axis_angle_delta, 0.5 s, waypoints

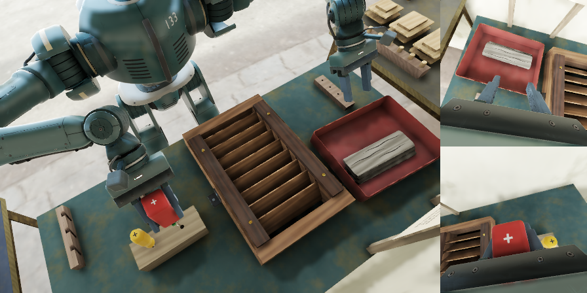R 516 -167 250, 70 1 -71, 0 -100 -1, 42. L 462 415 188, 57 0 -82, 0 -100 0, 56. Base. Camera 695 -104 743, -46 19 -87, 51 86 -8

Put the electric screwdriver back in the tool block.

right position: -0.1 0.3 -1.6; rotation: -0.64 0.52 0.57 0.8; gripper: 3.2
left position: 0.0 0.0 0.0
base: 0.0 0.0 0.0
